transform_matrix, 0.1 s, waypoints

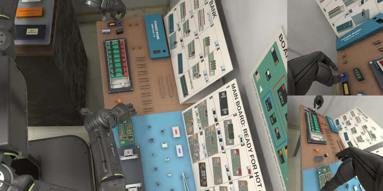R 412 27 936, 0 0 -100, 76 65 0, 81, tips 13 -10 103, 18 89 104, 3 90 105, -10 90 102, -24 88 86. L 469 499 895, -1 -1 -100, -93 -38 1, 6, tips 13 -26 104, 13 -53 105, 5 -37 63, -8 -34 56, -18 -33 50. Base. Camera 417 -417 2140, 7 39 -92, 99 -16 1
right matrix: -0.646 0.763 0.002 0.412 0.763 0.646 0.004 0.027 0.002 0.004 -1.000 0.936; gripper: 0.081; thumb: 0.013 -0.010 0.103; index: 0.018 0.089 0.104; middle: 0.003 0.090 0.105; ring: -0.010 0.090 0.102; little: -0.024 0.088 0.086
left matrix: 0.379 -0.925 -0.007 0.469 -0.925 -0.379 -0.005 0.499 0.002 0.008 -1.000 0.895; gripper: 0.006; thumb: 0.013 -0.026 0.104; index: 0.013 -0.053 0.105; middle: 0.005 -0.037 0.063; ring: -0.008 -0.034 0.056; little: -0.018 -0.033 0.050
base: 0.000 0.000 0.000

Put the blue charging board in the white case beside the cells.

right matrix: -0.657 0.754 0.001 0.413 0.754 0.657 0.002 0.028 0.000 0.002 -1.000 0.936; ring: -0.011 0.090 0.102
left matrix: 0.375 -0.927 -0.002 0.469 -0.927 -0.375 0.002 0.497 -0.002 0.001 -1.000 0.878; index: 0.013 -0.052 0.105; little: -0.018 -0.033 0.049
